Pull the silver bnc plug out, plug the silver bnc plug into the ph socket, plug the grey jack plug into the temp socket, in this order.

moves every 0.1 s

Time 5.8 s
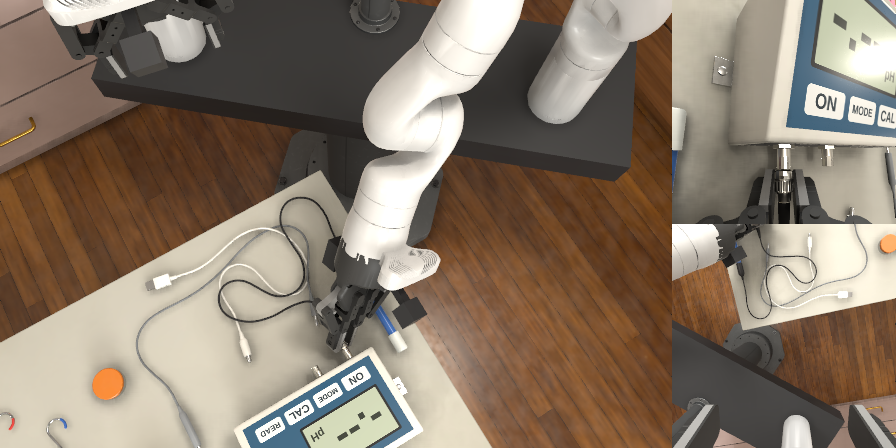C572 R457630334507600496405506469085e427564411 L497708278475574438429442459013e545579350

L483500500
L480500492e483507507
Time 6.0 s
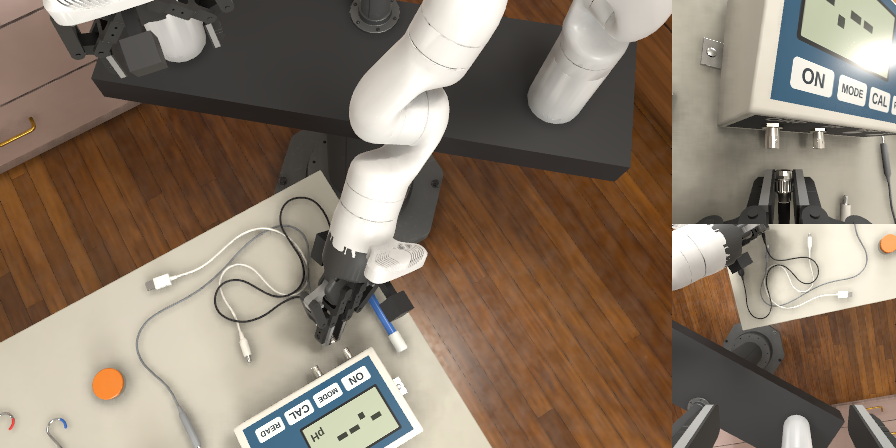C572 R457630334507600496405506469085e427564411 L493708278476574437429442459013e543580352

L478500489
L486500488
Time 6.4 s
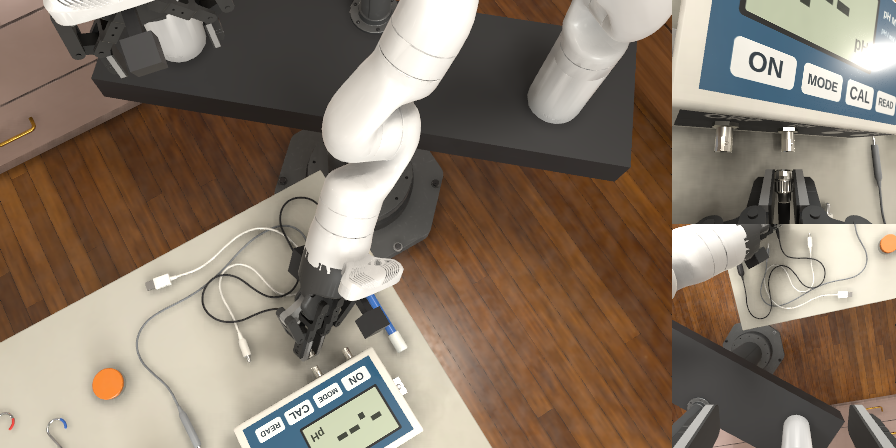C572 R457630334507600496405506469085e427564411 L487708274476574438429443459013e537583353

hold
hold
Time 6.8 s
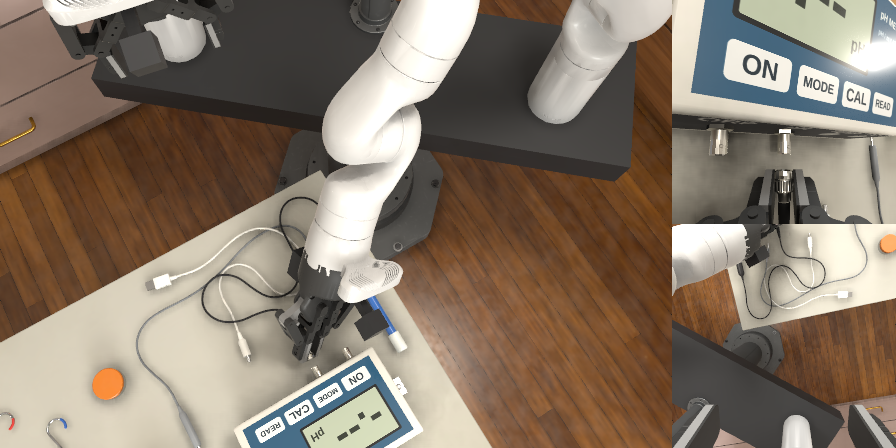C572 R457630334507600496405506469085e427564411 L487708273475574438429442459013e538583353

hold
hold
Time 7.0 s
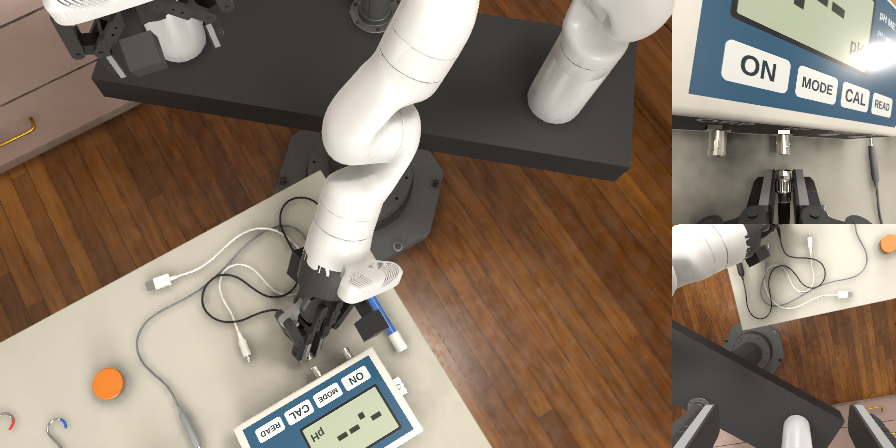C572 R457630334507600496405506469085e427564411 L487708273476574438429442459013e538583352

L501500498
L503500496
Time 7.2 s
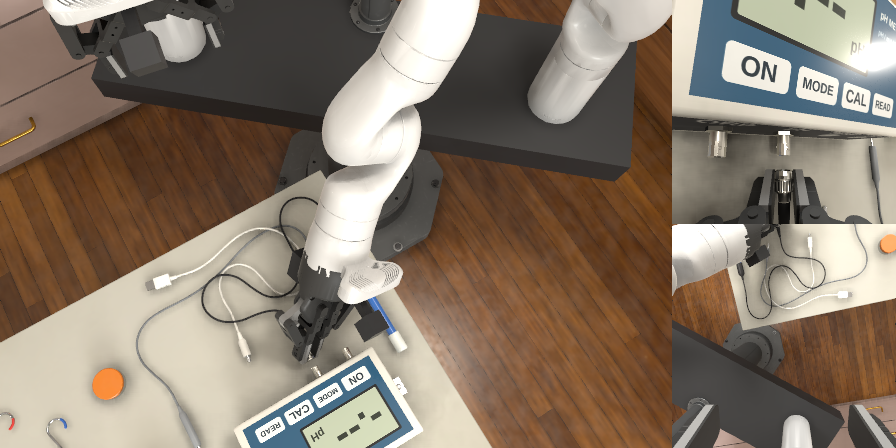C572 R457630334507600496405506469085e427564411 L487708273476574438429442459013e538583352

L503500495
L503500495
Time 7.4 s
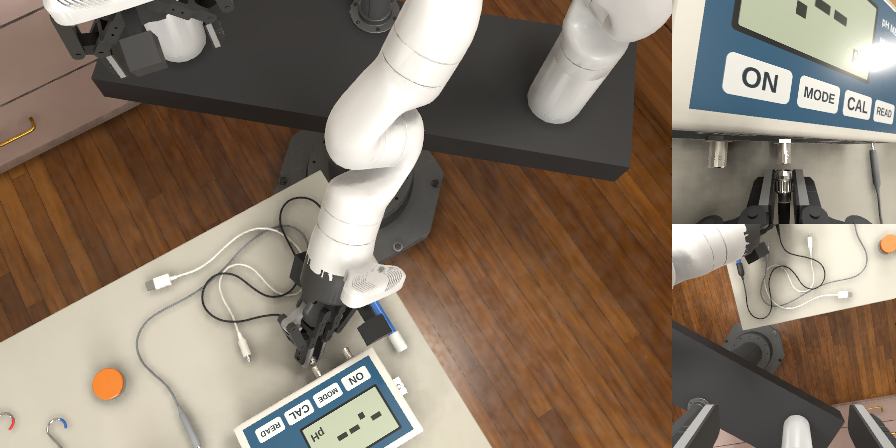C572 R457630334507600496405506469085e427564411 L488708272476574438429442459013e538583351

L502500496
L503500495
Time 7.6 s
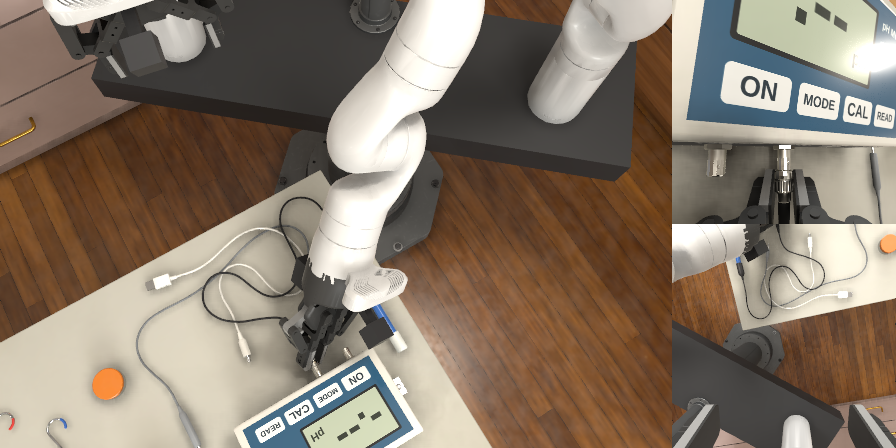C572 R457630334507600496405506469085e427564411 L488708271475574438429442459013e538583351

L505499494499499500500
L508498490
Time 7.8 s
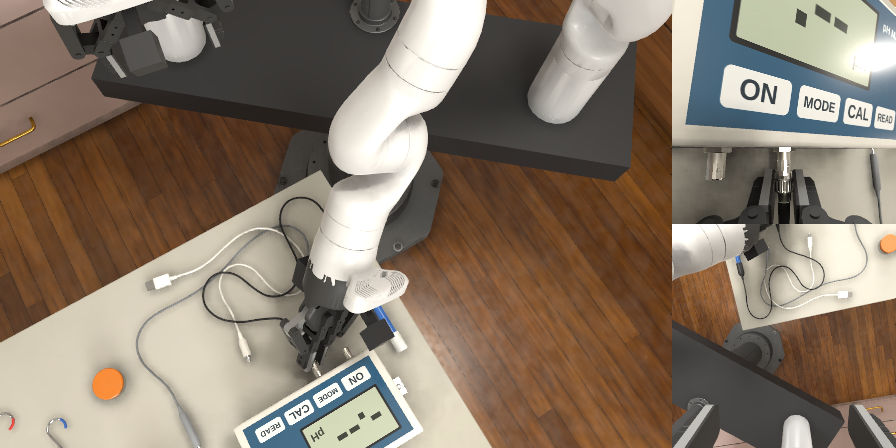C572 R457630334507600496405506469085e427564411 L488708270475574438429442459013e539583350

L510497488499498499500
L512497485498497499500
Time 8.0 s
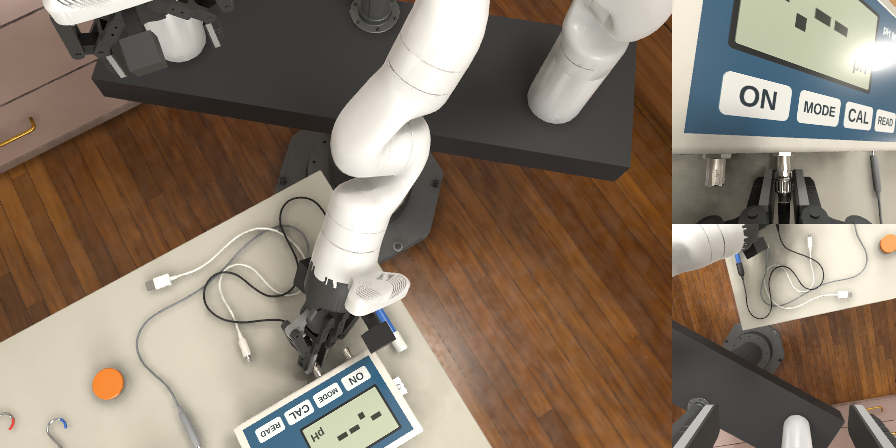C572 R457630334507600496405506469085e427564411 L489708270475575438429443459013e539583350

L514496483497496499500
L514496485
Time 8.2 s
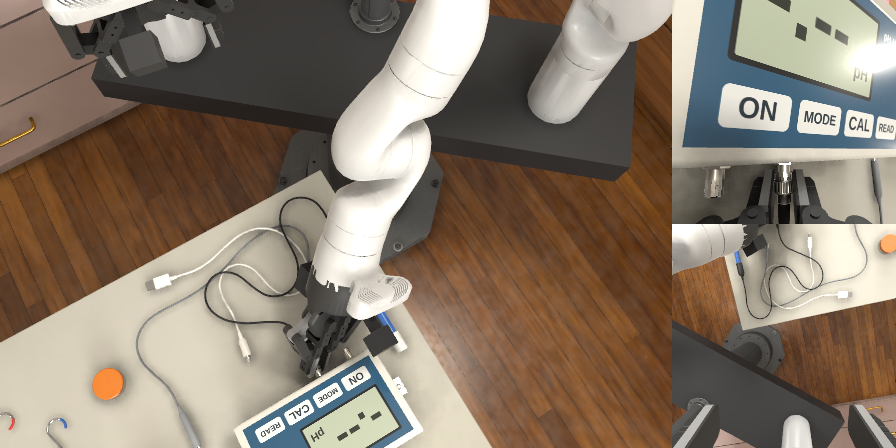C572 R457630334507600496405506469085e427564411 L489708269476574437429443459013e539583349

hold
hold
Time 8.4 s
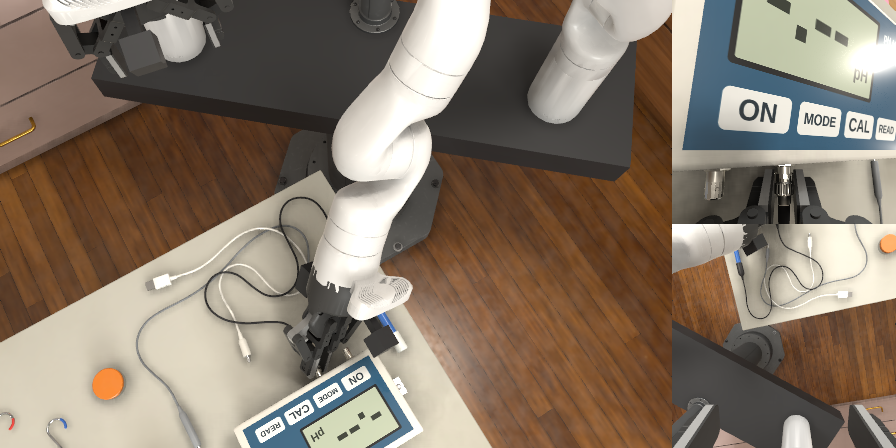C572 R457630334507600496405506469085e427564411 L490708268476574437429442460013e539583349

L511497489499497498500e494501506
L508498492500498497500e489502512
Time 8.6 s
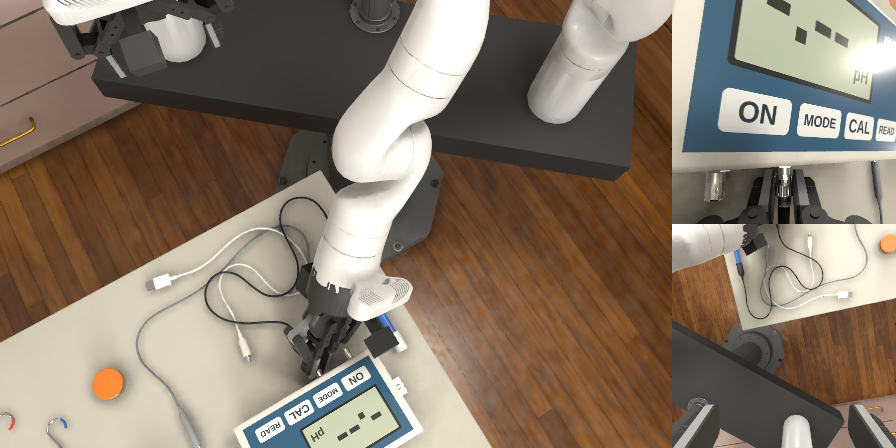C572 R457630334507600496405506469085e427564411 L490708268476575438429443459013e538583351

L505499495500499498500e493502508
L502500498501499498500e498501502
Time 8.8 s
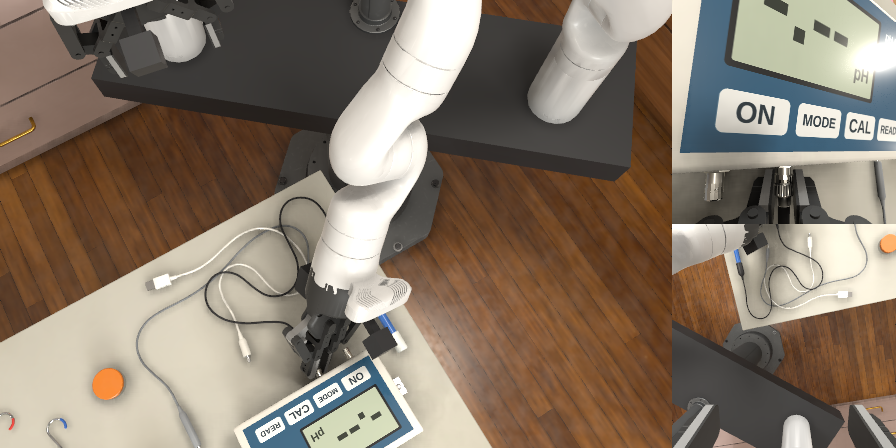C572 R457630334507600496405506469085e427564411 L490708268477575439428444459013e536583353

L500499498501500497500e501500498
L500499497501500497500e503500495
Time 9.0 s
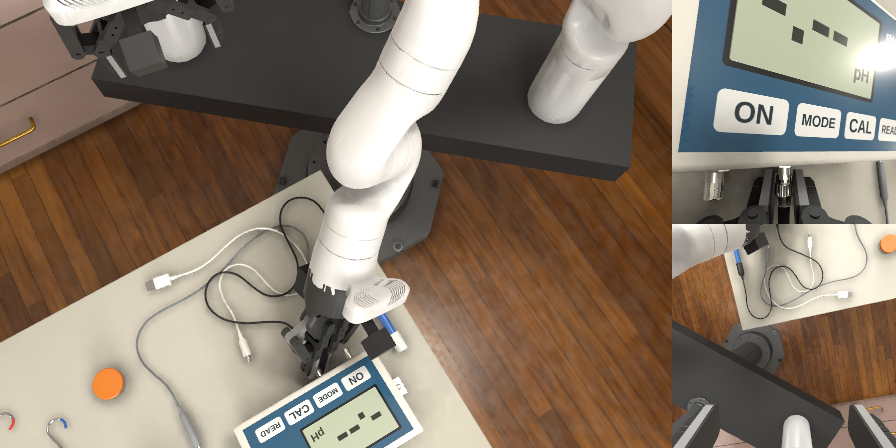C572 R457630334507600496405506469085e427564411 L490708268479577439427447458013e536583352

L500499498501500497500e504500494
L499499499502500497500e503500495
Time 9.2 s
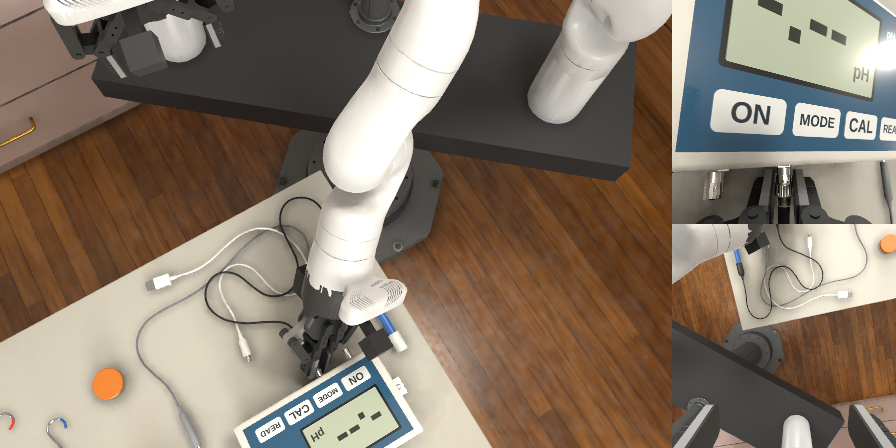C572 R457630334507600496405506469085e427564411 L490708268481578440425449458013e537583351

L499500500503500496500
L499500500504500494500
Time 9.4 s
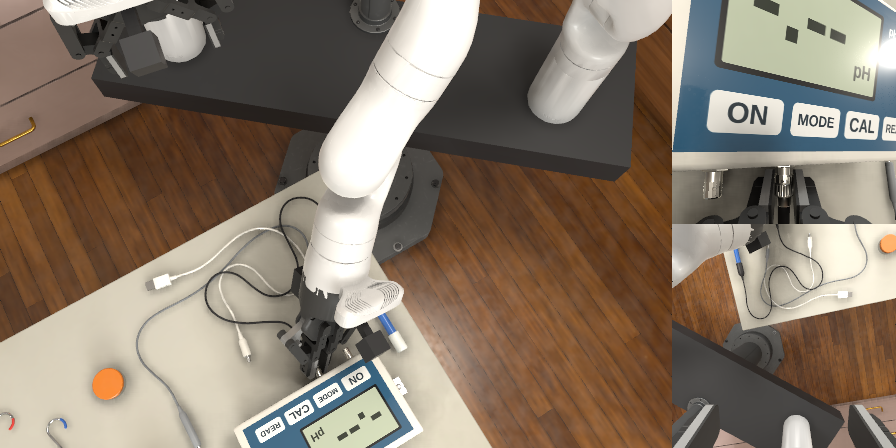C572 R457630334507600496405506469085e427564411 L489708268483580442424452456013e539583348

L499500500505500492500e513503474
L499500500505500491500e512507472
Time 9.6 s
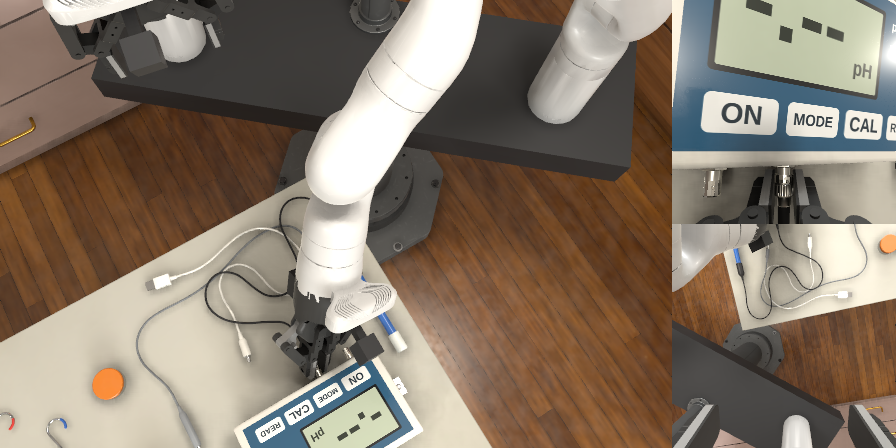C572 R457630334507600496405506469085e427564411 L489708268489583445421459454013e542584343

L499500500506501489500
L499500500507501488500
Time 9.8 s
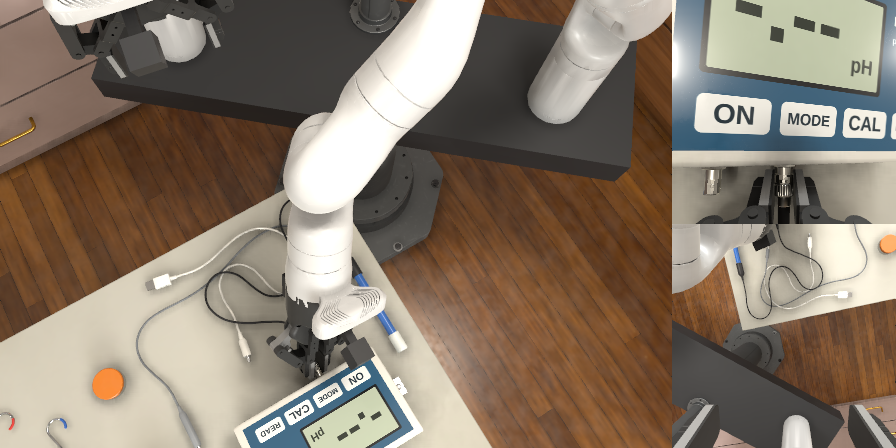C572 R457630334507600496405506469085e427564411 L489708268496586449418468453013e543586337

L499500500508500488500
L499500500508500487500e482517489
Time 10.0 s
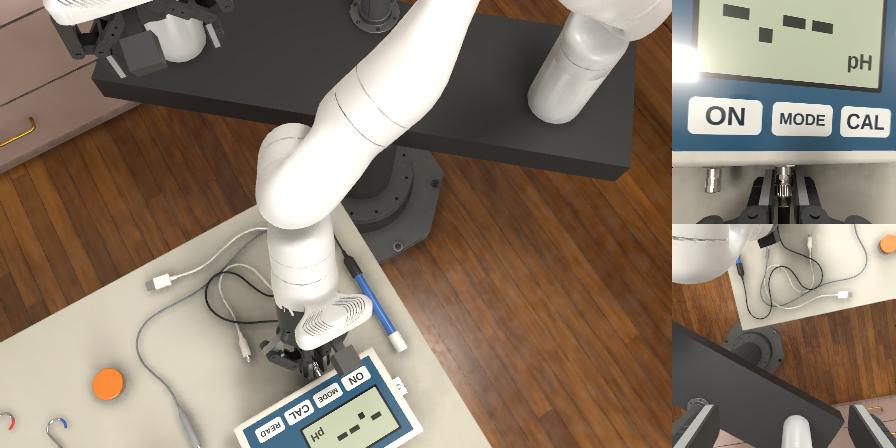C572 R457630334507600496405506469085e427564411 L489708268505589454415480451013e542590332

L499500500508500486500e475520494
L499500500508500485500e471524495
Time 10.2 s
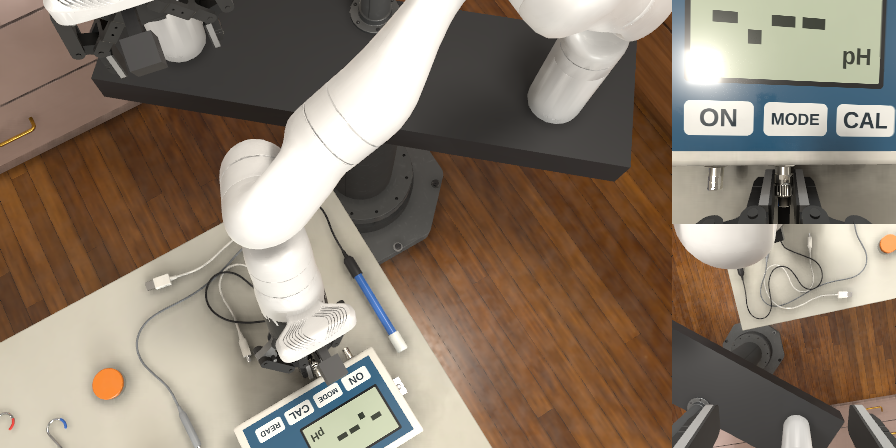C572 R457630334507600496405506469085e427564411 L489708268515591461414493450013e536594331

L499500500508500485500e469528496
L499500500508501485500e468531496
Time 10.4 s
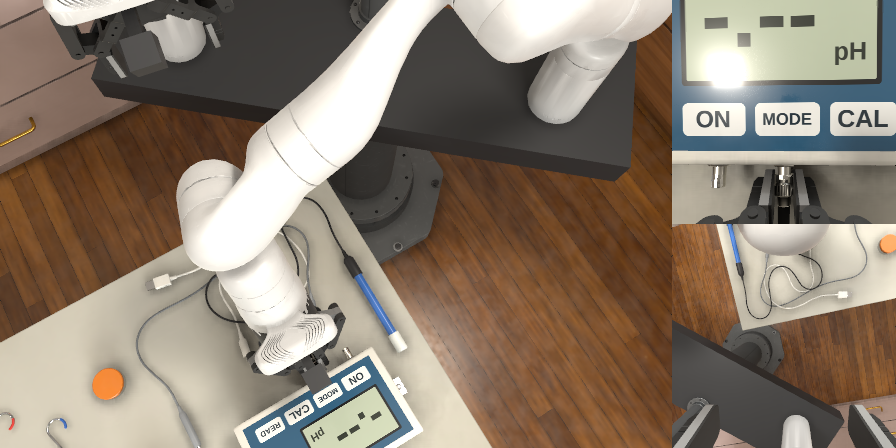C572 R457630334507600496405506469085e427564411 L489708268526591467414507450013e529601329

L499500500508501486500e467535497
L499500500507500486500e468538497
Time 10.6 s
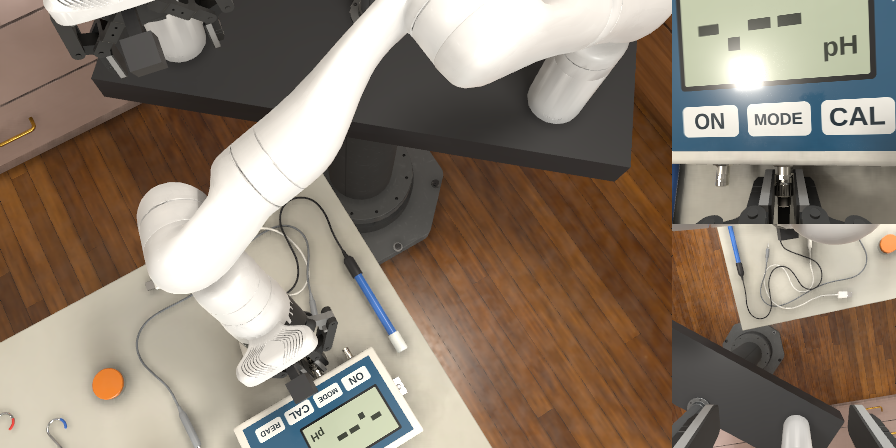C572 R457630334507600496405506469085e427564411 L489708268536589474415520451013e522609328

L499500500506500487500e471540496
L498500501506501488500e475541495
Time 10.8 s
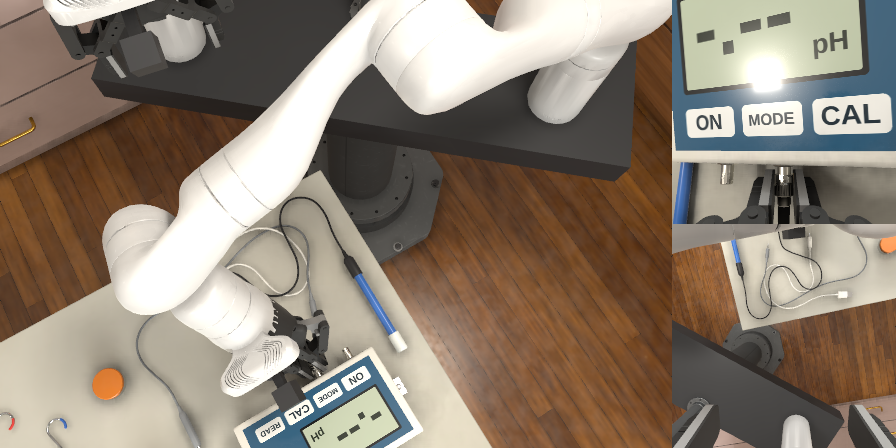C572 R457630334507600496405506469085e427564411 L489708268546586478418531452013e515618327

L498500503504501493500
L497500505
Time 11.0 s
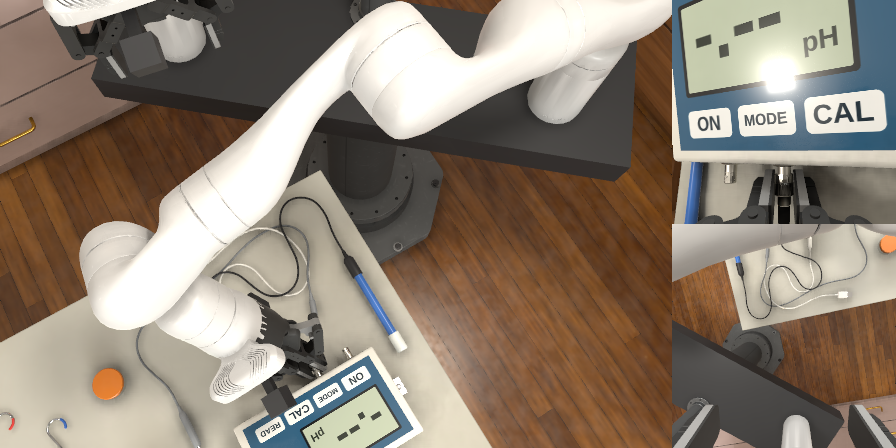C572 R457630334507600496405506469085e427564411 L489708268551584481420538454013e512625326

L497500505
hold
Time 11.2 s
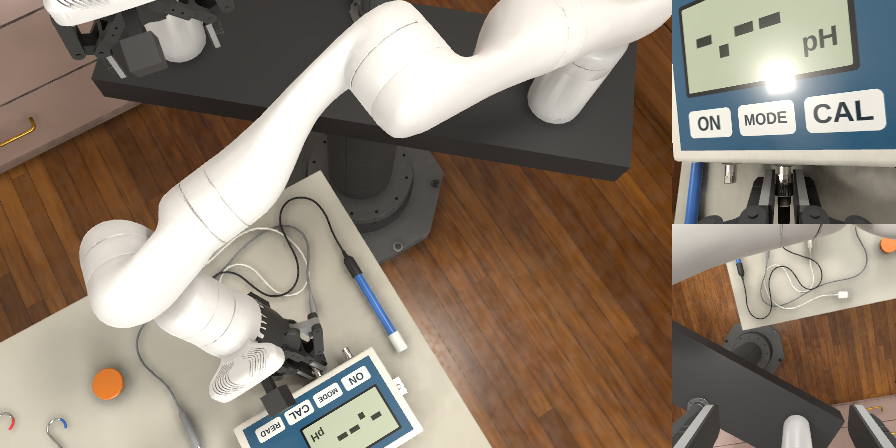C572 R457630334507600496405506469085e427564411 L489708268551584480420538454013e512625326

hold
L498500503
L499500500501500500513
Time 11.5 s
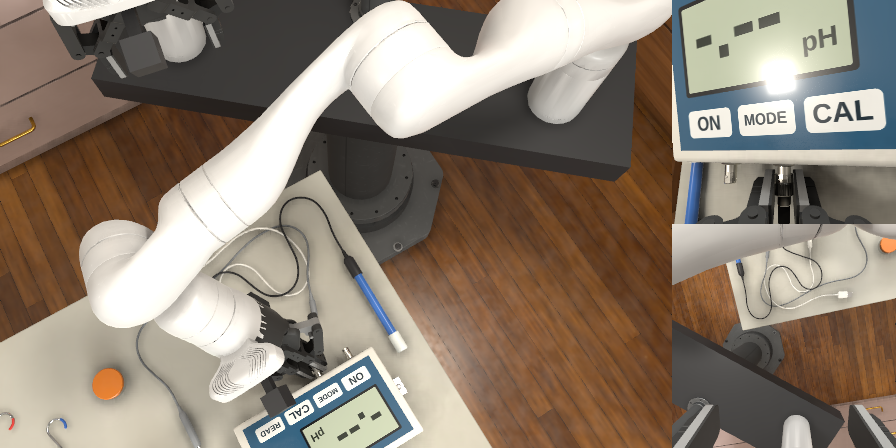C572 R457630334507600496405506469085e427564411 L489708268551584481420538454013e512625326

L500500500
hold
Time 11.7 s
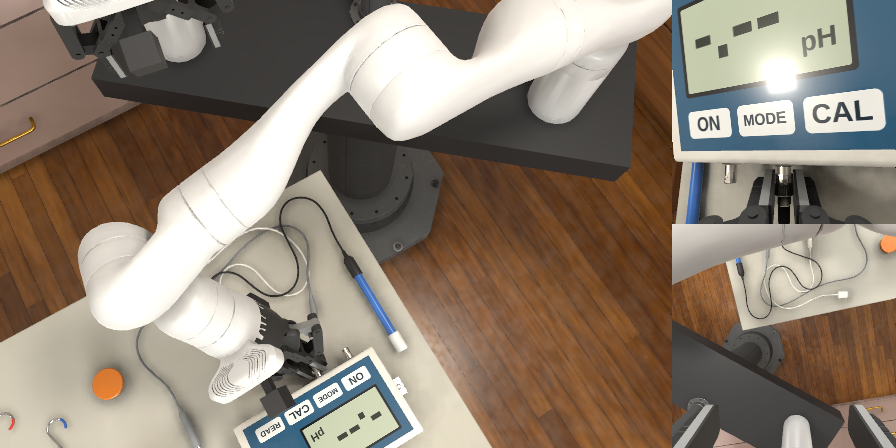C572 R457630334507600496405506469085e427564411 L488708268551584481420539455015e512625326

hold
hold
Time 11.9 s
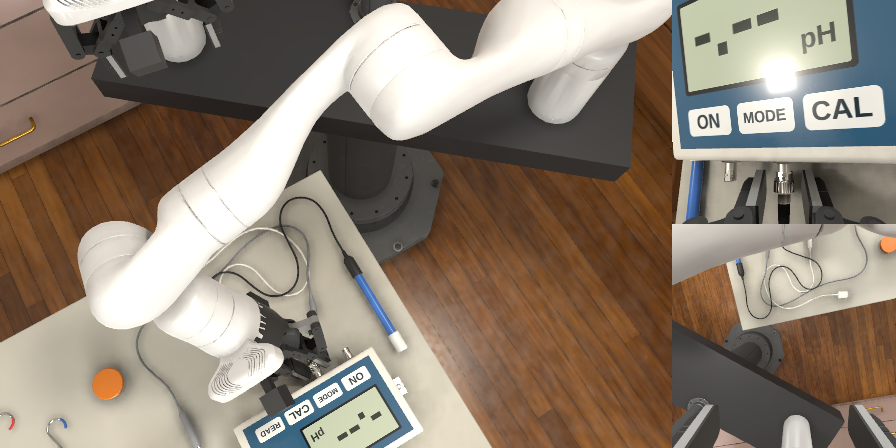C572 R457630334507600496405506469085e427564411 L488708268551584481420539455026e512625326

hold
L500499499499500501500
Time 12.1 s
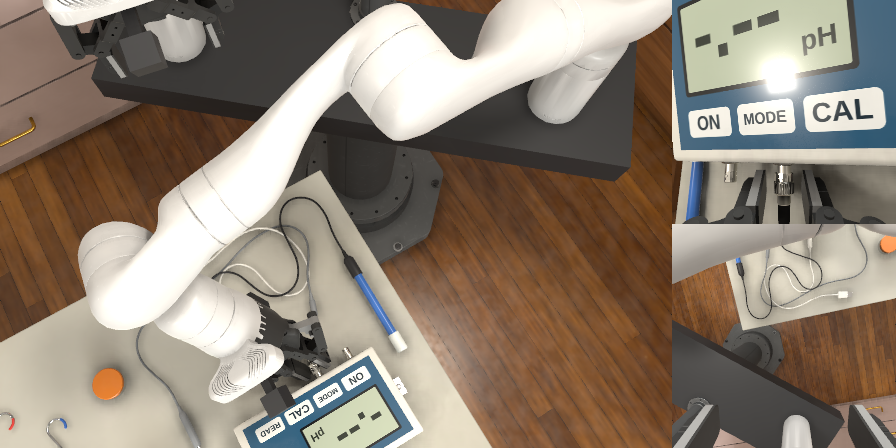C572 R457630334507600496405506469085e427564411 L488708268551584481420538454026e512625326

L499498500498500502500
L498495502497500504500
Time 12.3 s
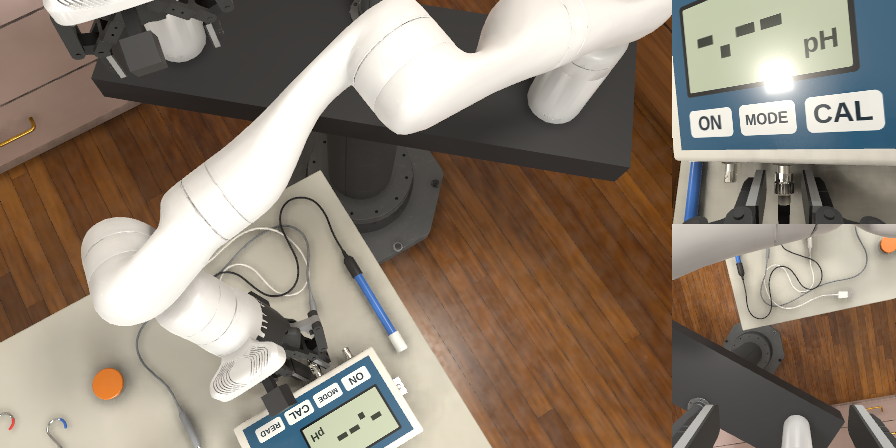C572 R457630334507600496405506469085e427564411 L488707268549585480419536454026e513623326

L496490504495500508500
L495486506493500512500
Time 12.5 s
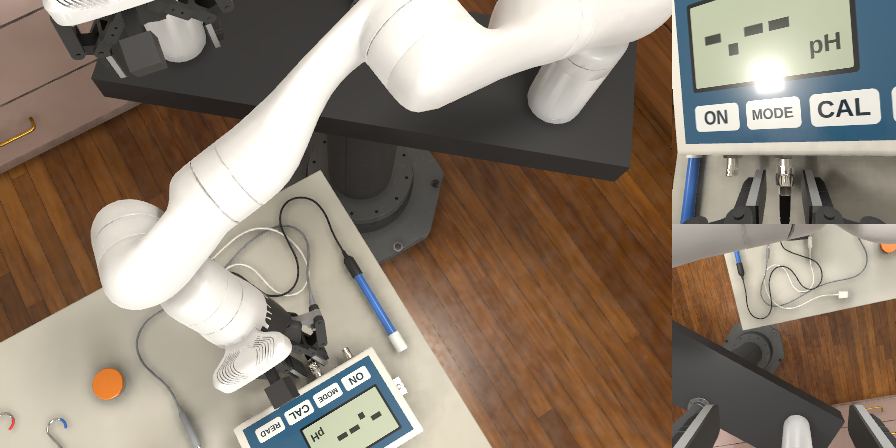C572 R457630334507600496405506469085e427564411 L487705269543587476417528452026e515617328

L495485511493502514500
L496488518495505513500
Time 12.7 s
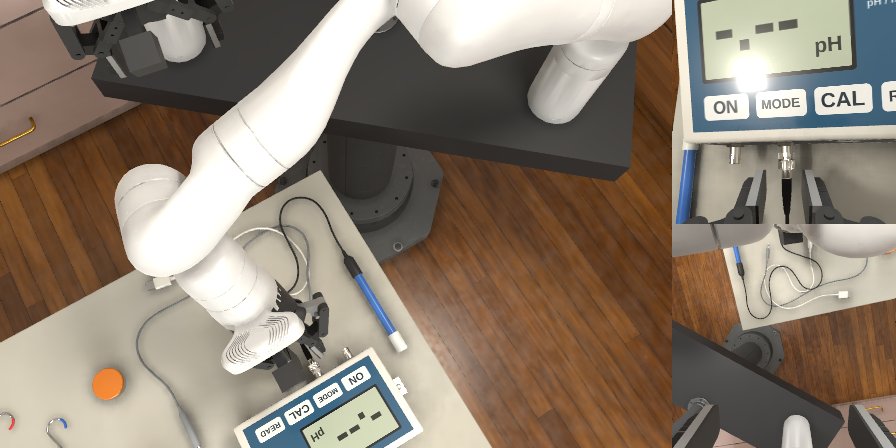C572 R457630334507600496405506469085e427564411 L486702272533590471413517453026e521606333

L498494526497509511500
L500500533499512509500
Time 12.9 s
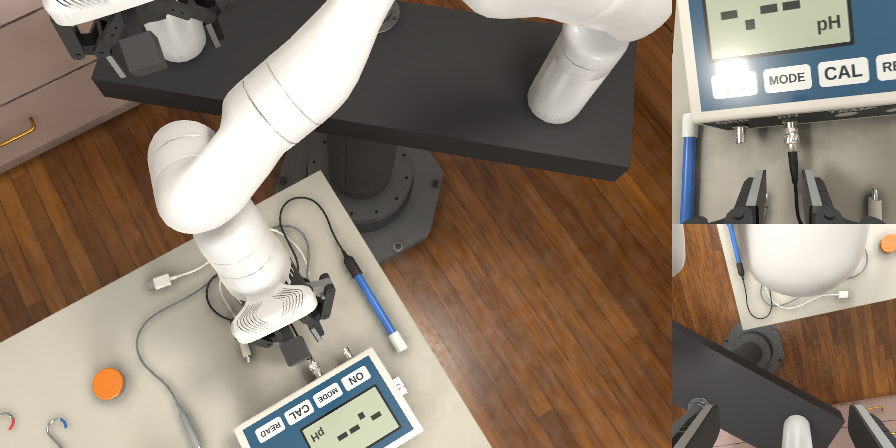C572 R457630334507600496405506469085e427564411 L486702278524591467409509460026e527596338

L502503536501513507500
L502502535501513507500
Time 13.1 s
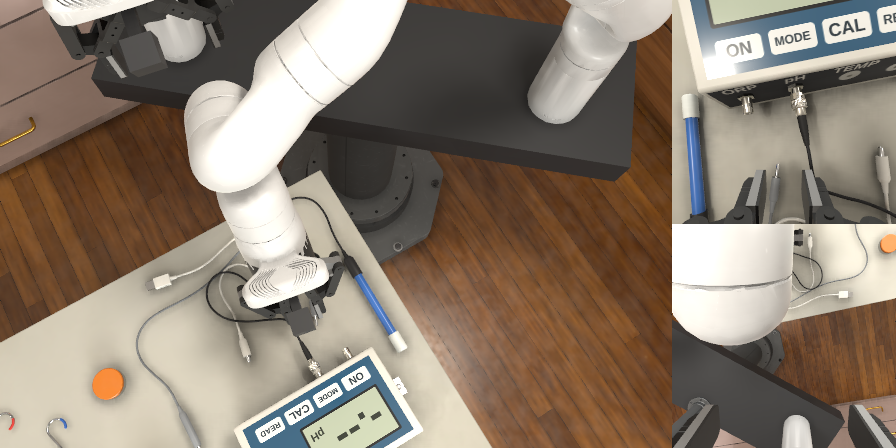C572 R457630334507600496405506469085e427564411 L487702286516592465405504469026e533589343

L502502529501511506500
L501501520501508504500
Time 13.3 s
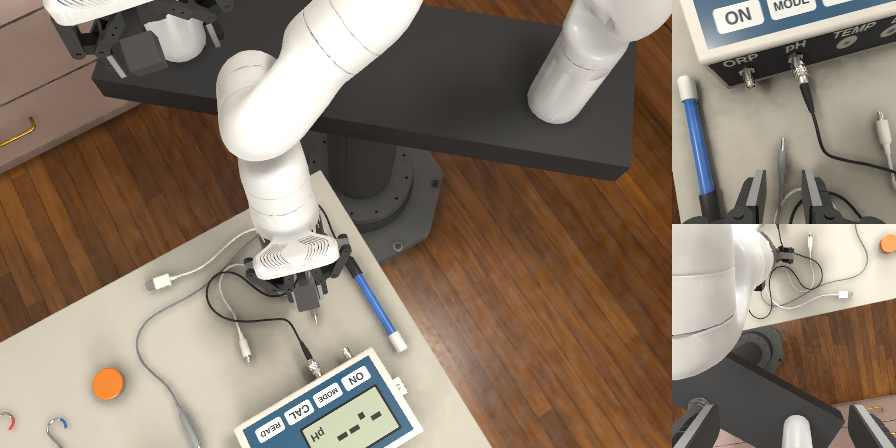C572 R457630334507600496405506469085e427564411 L487703292509593465403501477026e538584346

L501500510
hold
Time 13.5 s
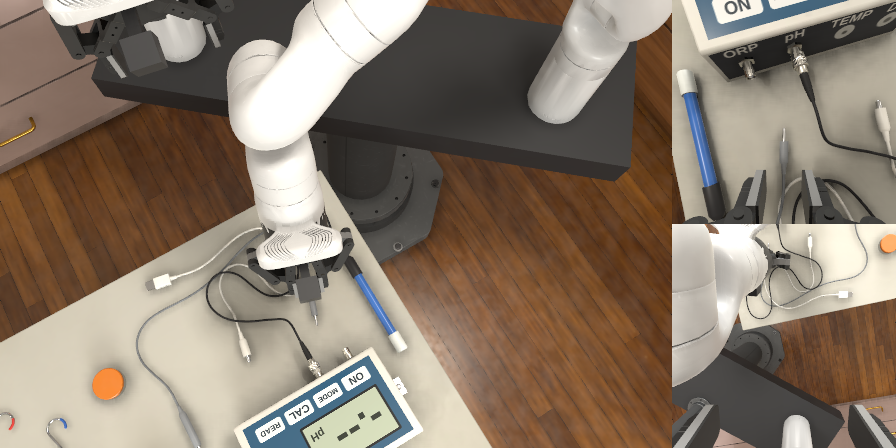C572 R457630334507600496405506469085e427564411 L487703294508593465402500479026e540583348

L500501501500501500500
hold
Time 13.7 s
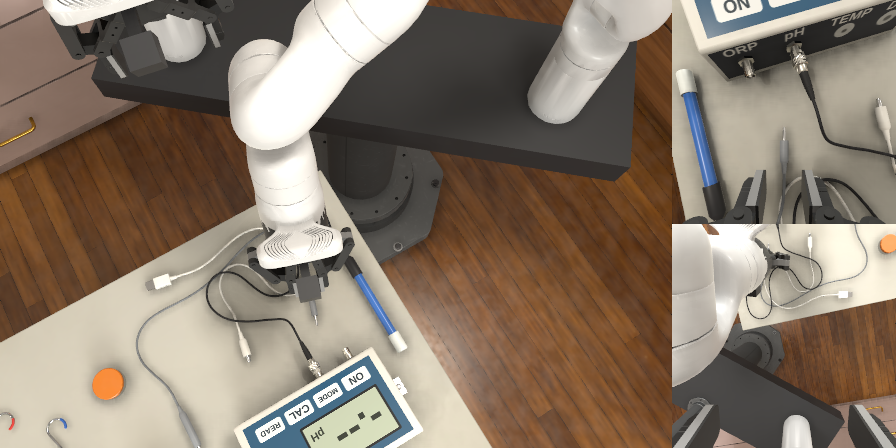C572 R457630334507600496405506469085e427564411 L487703294507593464402500479026e540583348

hold
hold
L500505497502499500494
